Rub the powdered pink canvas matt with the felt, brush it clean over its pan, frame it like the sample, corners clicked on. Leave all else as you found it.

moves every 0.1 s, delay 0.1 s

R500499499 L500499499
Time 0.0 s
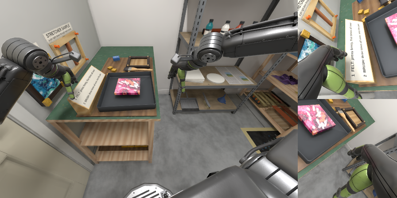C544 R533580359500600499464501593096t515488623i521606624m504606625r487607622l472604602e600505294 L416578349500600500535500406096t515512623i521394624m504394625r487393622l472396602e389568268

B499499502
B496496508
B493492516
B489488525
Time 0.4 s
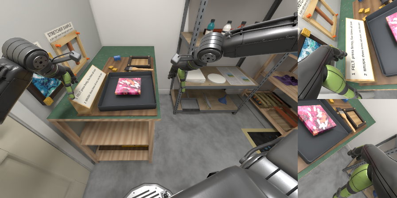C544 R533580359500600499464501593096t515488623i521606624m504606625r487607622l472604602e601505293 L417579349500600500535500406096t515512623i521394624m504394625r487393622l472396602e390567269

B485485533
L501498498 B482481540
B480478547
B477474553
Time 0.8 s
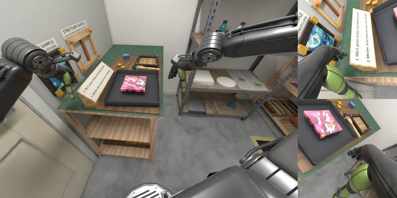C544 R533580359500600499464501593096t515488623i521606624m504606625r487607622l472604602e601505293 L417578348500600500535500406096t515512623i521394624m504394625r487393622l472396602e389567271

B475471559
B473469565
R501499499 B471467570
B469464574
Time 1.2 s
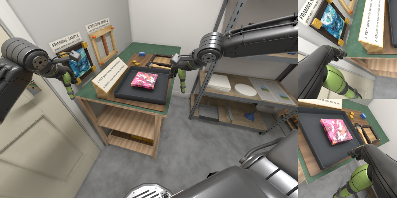C544 R533580359500600499464501593096t515488623i521606624m504606625r487607622l472604602e601505294 L417578349500600500535500406096t515512623i521394624m504394625r487393622l472396602e390568268

B467462576
B466461579
B466460581
B466460582
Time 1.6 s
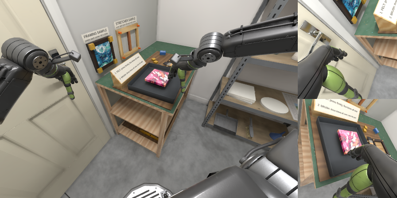C544 R533580359500600499464501593096t515488623i521606624m504606625r487607622l472604602e600505295 L416578349500600500535500406096t515512623i521394624m504394625r487393622l472396602e390568269

B466460582
B467461580
B467461579
B468463576
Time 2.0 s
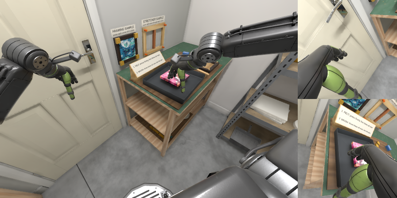C544 R533580359500600499464501593096t515488623i521606624m504606625r487607622l472604602e600505295 L416578349500600500535500406096t515512623i521394624m504394625r487393622l472396602e389568269

B469464574
B471466569
B473469564
B475472558
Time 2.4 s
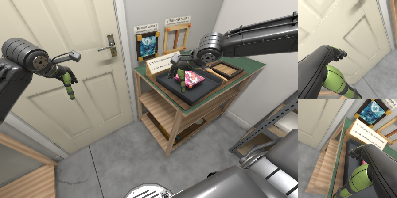C544 R533580359500600499464501593096t515488623i521606624m504606625r487607622l472604602e600505295 L416578349500600500535500406096t515512623i521394624m504394625r487393622l472396602e389568269

B477475552
B480478546
B483481539
B486485532
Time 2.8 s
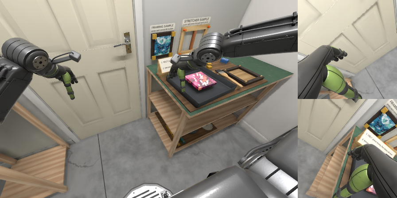C544 R533580359500600499464501593096t515488623i521606624m504606625r487607622l472604602e600505295 L416578349500600500535500406096t515512623i521394624m504394625r487393622l472396602e389568269

B490489524
B493492517
B496496508
hold
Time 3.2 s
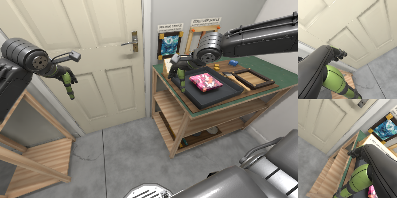C544 R533580359500600499464501593096t515488623i521606624m504606625r487607622l472604602e600505294 L416578349500600500535500406096t515512623i521394624m504394625r487393622l472396602e389568268

hold
hold
hold
hold
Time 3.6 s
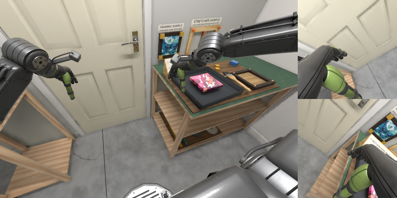C544 R533580359500600499464501593096t515488623i521606624m504606625r487607622l472604602e600505294 L416578349500600500535500406096t515512623i521394624m504394625r487393622l472396602e390568268

hold
R500494499e499496501 L499495499e500496500
R499488499e499489501 L499488499e500489500
R499481499e499482501 L500481499e500482500
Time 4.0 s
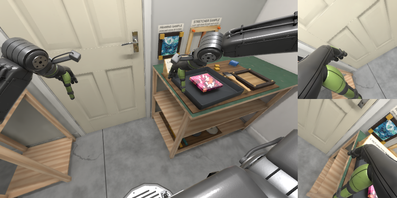C544 R533580359500600499464501593096t515488623i521606624m504606625r487607622l472604602e600505294 L416578349500600500535500406096t515512623i521394624m504394625r487393622l472396602e389567268

R500476499e500478500 L500476499e501478501
R500471499e500477499 L500472498e501476502
R500473499e500478499 L499474498e500477501
R500478498e499479500 L500478499e500479500
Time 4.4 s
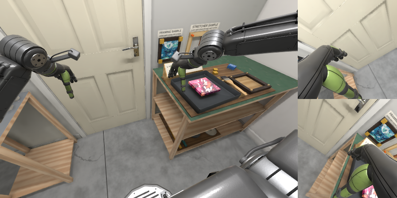C544 R533578359500600499464501593096t515488623i521606624m504606625r487607622l472604602e600506293 L416576349500600500535500406096t515512623i521394624m504394625r487393622l472396602e390568269

R500480498e499480501 L500480499e500480500
R499480499e499480502 L500480499e500480500
R499479499e499480501 L499480498e500481500
R500480498e499480501 L499480498e500482500
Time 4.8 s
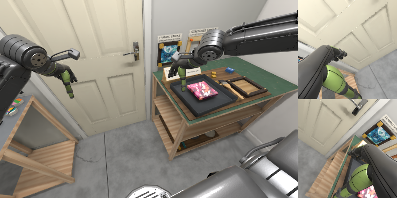C544 R533578359500600499464501593096t515488623i521606624m504606625r487607622l472604602e600506293 L416577348500600500535500406096t515512623i521394624m504394625r487393622l472396602e390568268

R500479498e499480501 L500479498e501480500
R500478499e499480501 L500479499e501479501
R500481499e499481502 L500482499e500481500
R500488498e498484504 L500488499e500486499
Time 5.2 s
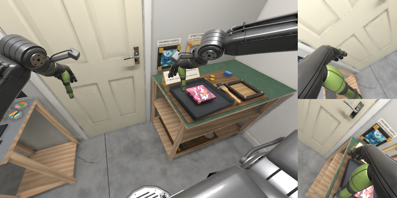C544 R533579359500600499464501593096t515488623i521606624m504606625r487607622l472604602e601506293 L417577349500600500535500406096t515512623i521394624m504394625r487393622l472396602e390568268

hold
R499499499
hold
hold
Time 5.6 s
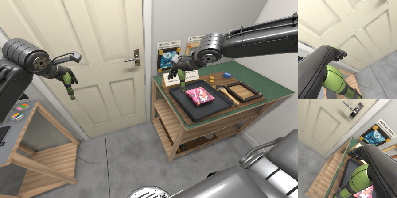C544 R533581359500600499464501593096t515488623i521606624m504606625r487607622l472604602e600505294 L417579348500600500535500406096t515512623i521394624m504394625r487393622l472396602e390568268

hold
hold
B500497500
B501492500
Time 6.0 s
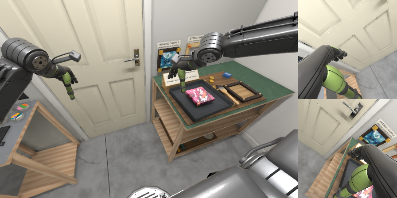C544 R533580359500600499464501593096t515488623i521606624m504606625r487607622l472604602e601505294 L417578349500600500535500406096t515512623i521394624m504394625r487393622l472396602e390568268

B501486501
B502480501
B502475501
B502471501
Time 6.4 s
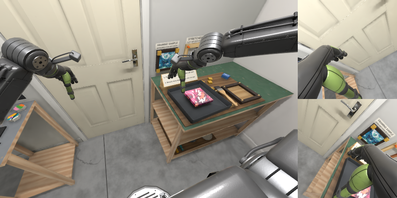C544 R533580359501600499464501593096t515488623i521606624m504606625r487607622l472604602e601505294 L417578349500600500535500406096t515512623i521394624m504394625r487393622l472396602e390568268

B502467501
B503462502
B504458502
B504455502
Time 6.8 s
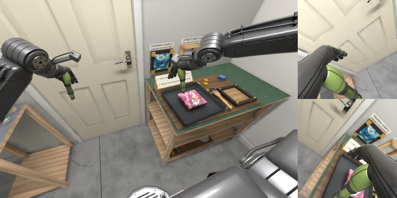C544 R533580359500600499464501593096t515488623i521606624m504606625r487607622l472604602e601505294 L417578349500600500535500406096t515512623i521394624m504394625r487393622l472396602e390568268

B504451502
B504448502
B504444502
B504442503
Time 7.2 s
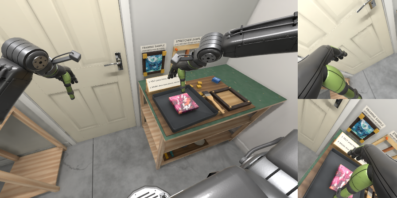C544 R533580359500600499464501593096t515488623i521606624m504606625r487607622l472604602e601505294 L417578349500600500535500406096t515512623i521394624m504394625r487393622l472396602e390568268

B505440503
B505438503
B505438502
B505437503
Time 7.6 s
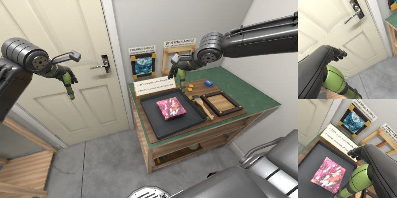C544 R533580359500600499464501593096t515488623i521606624m504606625r487607622l472604602e600505294 L417578349500600500535500406096t515512623i521394624m504394625r487393622l472396602e390567268

B505437503
B505437503
B505437502
B505438503
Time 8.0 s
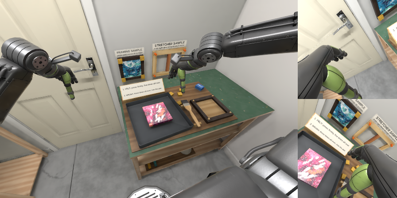C544 R533580359500600499464501593096t515488623i521606624m504606625r487607622l472604602e600505294 L417578348500600500535500406096t515512623i521394624m504394625r487393622l472396602e389567268

B505439503
B505440503
B504443502
L499499498 B504447502
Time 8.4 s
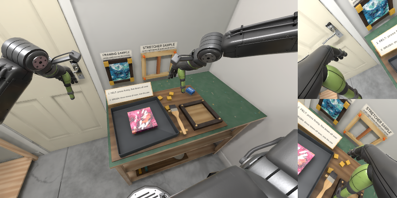C544 R533580359500600499464501593096t515488623i521606624m504606625r487607622l472604602e600505293 L416578348500600500535500406096t515512623i521394624m504394625r487393622l472396602e389567268

B504449502
B504452502
B503456502
B503460502
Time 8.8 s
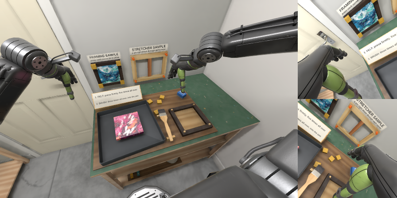C544 R533580358500600499464501593096t515488623i521606624m504606625r487607622l472604602e598505292 L416578348500600500535500406096t515512623i521394624m504394625r487393622l472396602e387568266

B503464502
B503469501
B502473501
B502478501
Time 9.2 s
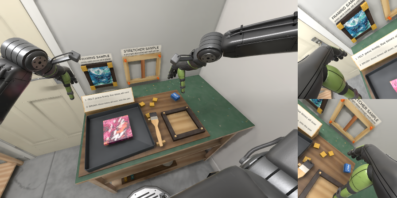C544 R532580358500600499464501593096t515488623i521606624m504606625r487607622l472604602e599505293 L416578348500600500535500406096t515512623i521394624m504394625r487393622l472396602e388568267

B501484501
B501489500
B500494500
hold
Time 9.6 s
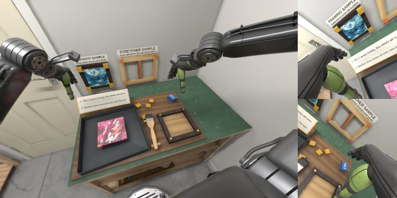C544 R532580358500600499464501593096t515488623i521606624m504606625r487607622l472604602e599505293 L416578348500600500535500406096t515512623i521394624m504394625r487393622l472396602e389568267

hold
hold
hold
hold
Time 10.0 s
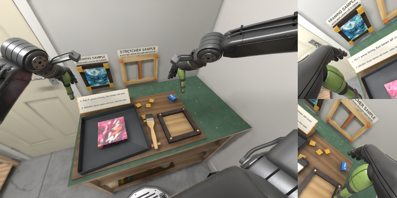C544 R533580359500600499464501593096t515488623i521606624m504606625r487607622l472604602e601505294 L417578348500600500535500406096t515512623i521394624m504394625r487393622l472396602e390568268

hold
hold
hold
hold
R502498499500501500500
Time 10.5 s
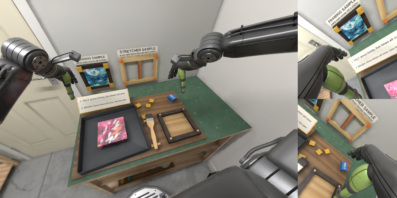C544 R533580359500600499464501593096t515488623i521606624m504606625r487607622l472604602e600505294 L417578348500600500535500406096t515512623i521394624m504394625r487393622l472396602e389567268

R507497502501503500500
R515496505502505500500
R524495508502508501500e514510493
R533495510502511502500e519516491
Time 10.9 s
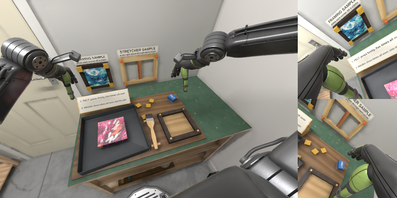C544 R539579361500600501471499596096t515488623i521606624m504606625r487607622l472604602e604508291 L417578348500600500535500406096t515512623i521394624m504394625r487393622l472396602e390568268

R540496511502514502500e521519489
R545498511502516502500e522523488
R547503509501517502500e522528489
R546508507500518503500e522534490
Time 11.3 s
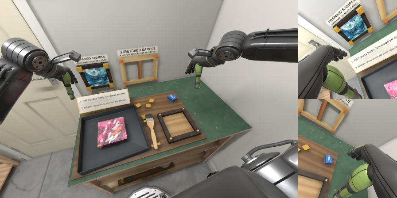C544 R558579367496600504494496600096t515488623i521606624m504606625r487607622l472604602e614519286 L416578348500600500535500406096t515512623i521394624m504394625r487393622l472396602e389568268

R544514506499519504500e520539493
R540520504498519504500e517544496
R532525503496518504500e512547501
R521530503495516504500e506551508
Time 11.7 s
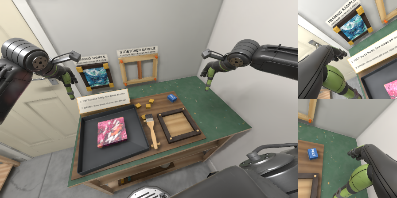C544 R575590370489599501525501597096t515488623i521606624m504606625r487607622l472604602e622537284 L416578348500600500535500406096t515512623i521394624m504394625r487393622l472396602e389567268

R509533504495514503500e501552513
R497533505495512503500e494551519
R487530506495510502500e488547523
R477524508496508500500e481543528
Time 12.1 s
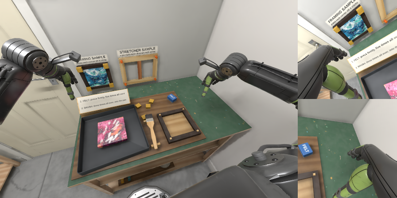C544 R572604373485599496540510591096t515488623i521606624m504606625r487607622l472604602e620558291 L416579348500600500535500406096t515512623i521394624m504394625r487393622l472396602e389567268

R469519509496506498500e475536533
R464512510497504497500e472527533
R462505510499502497500e470521532
R462499509500501496500e469513531
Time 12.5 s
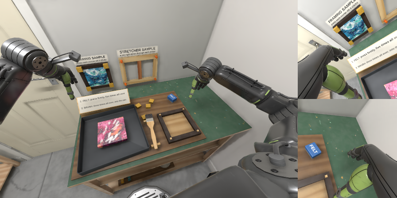C544 R557609377489599493545511588096t515488623i521606624m504606625r487607622l472604602e608571304 L416578348500600500535500406096t515512623i521394624m504394625r487393622l472396602e389567267

R464495508501501495500e469508529
R466491506503501495500e471504525
R471489505503501495500e474501521
R476489504503500495500e477499518
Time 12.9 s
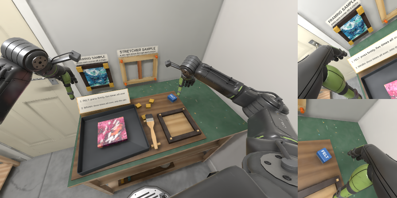C544 R544606380496600497547505588096t515488623i521606624m504606625r487607622l472604602e596573315 L417578348500600500535500406096t515512623i521394624m504394625r487393622l472396602e389568268

R481491502503500496500e483498513
R487492501
R493494500501500499500
hold
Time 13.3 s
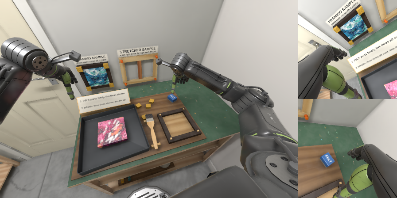C544 R539603382500600500547500588096t515488623i521606624m504606625r487607622l472604602e591572320 L417578348500600500535500406096t515512623i521394624m504394625r487393622l472396602e390567268

hold
hold
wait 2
R500498497
hold
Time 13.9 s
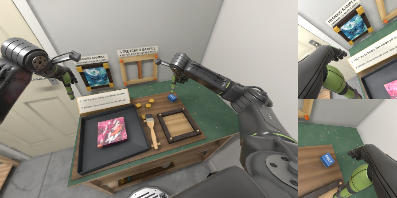C544 R539603381500600500547500588096t515488623i521606624m504606625r487607622l472604602e591572319 L417578348500600500535500406096t515512623i521394624m504394625r487393622l472396602e389567268

hold
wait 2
Ri501500500r500489501l500498501
Ri502500500m501500500r500458494l502476507
Rm502500500r502436467l506446496
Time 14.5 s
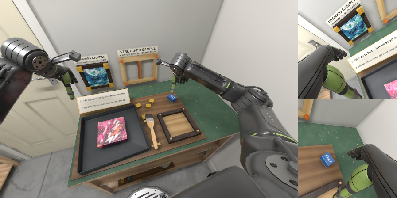C544 R539603381500600500547500588096t515488623i522606624m504606625r487600622l472603603e591572319 L417578348500600500535500406096t515512623i521394624m504394625r487393622l472396602e389567268

Ri502500500m502500500r503448447l507438468
Rr502475453l504461454
Rl501488464
Rr500500493l501500485
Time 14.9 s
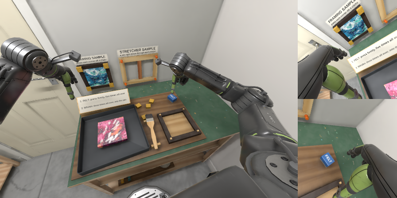C544 R539603381500600500547500588096t515488623i524605624m506606625r490540571l478538570e591572319 L417578348500600500535500406096t515512623i521394624m504394625r487393622l472396602e389567268

Rt500501500i500499500m500499500r500500497l501500494
R500501502500502500500t500512501i500485501m500488500l501500496 L495501497
R501505506500504500500i500485501 L488504495
R503512513500508500500t500514501i500487500m500488500 L476509492
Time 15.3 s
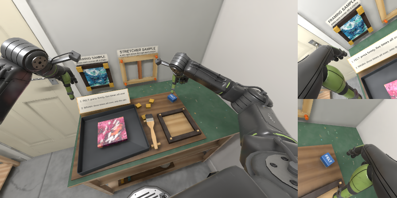C544 R539603382500600499549500587089t515494624i524597626m506600625r490540566l479539560e590573320 L415579348500600500535500406096t515512623i521394624m504394625r487393622l472396602e388568266

R505520521500512500500t500505500i500496500 L464515488
R505525526500514500500t500506500i500497500m500495500 L456518486
R505527529501516500500m500495500 L453519485
R506530529501516500500t500506500i500497500m500498500 L452520484
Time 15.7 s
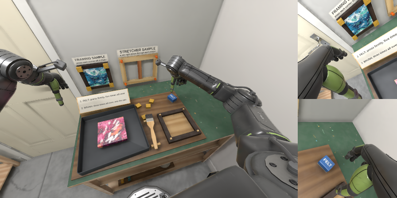C544 R541613393500600499564501577071t515504624i524588625m506591625r490540566l479539560e581577323 L399586343500600500535500406096t515512623i521394624m504394625r487393622l472396602e381572254

R507533527501515500500t500514500i499493500m500494500r500501498l500500498 L452520484
R506534520501512499500t500501500i500499500m500499500r500501500l501500500 L452519484
R503534512501507499500t500497500i500502500l500500501 L453519485
R502529505501503500500r500500501l500500501 L455519485e492500478
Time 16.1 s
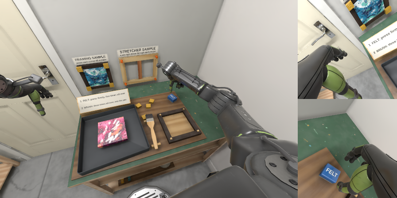C544 R543630404500600499579500562061t515510624i523585625m506587625r490540566l479539559e570581326 L376596336500600500535500406096t515512623i521394624m504394625r487393622l472396602e376575241

R501520501 L458518486
R501510500 L466513488
R501503499 L478509492
L488504496
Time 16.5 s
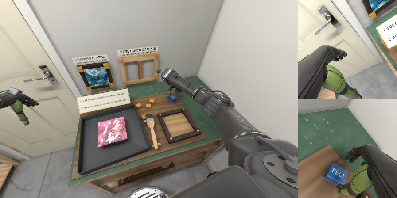C544 R544636405500600500579500561066t515507624i524587625m506588625r490540566l478539560e569583325 L362603332501600500535500406096t515512623i521394624m504394625r487393622l472396602e374575235

R501499499500501500500 L496500498
hold
hold
hold
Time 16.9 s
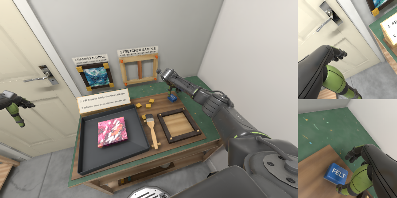C544 R544636404500600500580500561066t515506624i524587625m506588625r490540566l478539560e569583325 L359603331500600500535500406096t515512623i521394624m504394625r487393622l472396602e374575235

hold
hold
R501498500 L502498499
hold
R501499499
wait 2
R500505499t500505500i500495500m500495500
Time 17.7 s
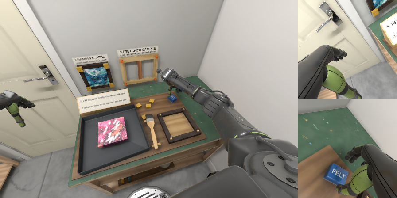C544 R544636405500600500579500561066t515506624i524587625m506588625r490540566l478539560e569583325 L360603331500600500535500406096t515512623i521394624m504394625r487393622l472396602e374575235

R500512500
R500518500t500505500i500495500m500495500e494503500
R500519499t500505500i500495500m500495500
R501516499i500495500m500495500
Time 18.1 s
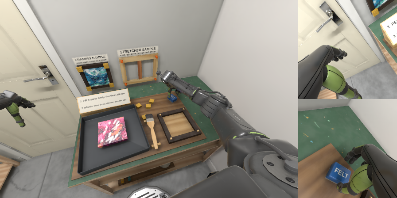C544 R544642405500600500579500561056t515511624i524582625m506583625r490540566l478539560e567585325 L360603331500600500535500406096t515512623i521394624m504394625r487393622l472396602e374575235

R501512498t500504500i500495500m500495500
R501507498t500504500i500495500m500495500
Rt500504500i500495500m500495500
Rt500504500i500495500m500495500
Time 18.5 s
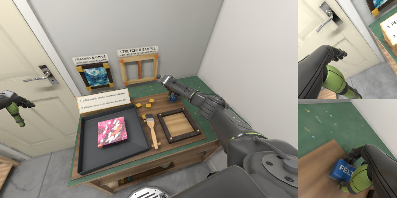C544 R544647405500600500579500561045t515516624i524576625m506576625r490540566l478539560e566586325 L360603331500600500535500406096t515512623i521394624m504394625r487393622l472396602e374575235

Rt499500500i500495500m500495500
Rt500507499i500497499m500497499
Rt502522496i499491498m500491497r500500497l500500498
Rt504537489i498485496m500486494l501500497
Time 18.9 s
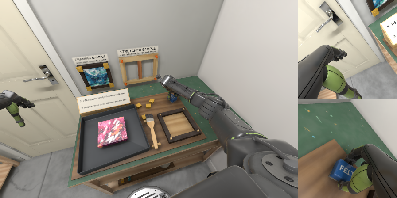C544 R544647405500600500579500561042t515516624i524573625m506573625r490540566l478539560e566586325 L360603331500600500535500406096t515512623i521394624m504394625r487393622l472396602e374575235

Rt504539487i498482495m500483493r500500497
R501497499t504539487i498480495m499481493r500500497l501501497
R501490499r500500497
R500480499l500500498
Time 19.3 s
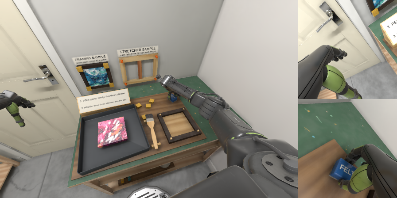C544 R544646405500600500579500561039t515519624i523573625m506573625r490540562l479540556e566586325 L360603331500600500535500406096t515512623i521394624m504394625r487393622l472396602e374575235

R499467499r500500497l500500498
R496457497500498500500
R485458489500495500500r500501497l500501498
R473465481500491500500
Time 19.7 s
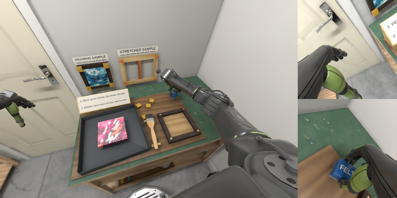C544 R542631404500600500578500562039t515519624i523573625m505573625r490540559l479540554e570581326 L360603331500600500535500406096t515512623i521394624m504394625r487393622l472396602e374575235

R463479475500488500500r500501498l500501498e500497501
R457492472500487500500e495501501
R454499470499486500500 L501499499
R454500470499485500500t503538487r500501499l500501499
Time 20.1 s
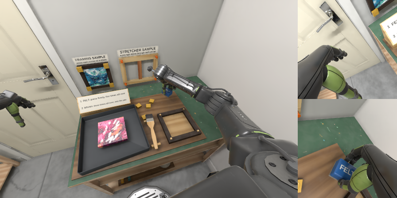C544 R525624393500600501566499575039t515519624i523573625m505573625r490541557l478541552e569582326 L360603331500600500535500406096t515512623i521394624m504394625r487393622l472396602e374575235

R455499470500485500500
R455499470500486500500
R454499470499486501500r499501499e480504502
R454500470499485501500e479503502
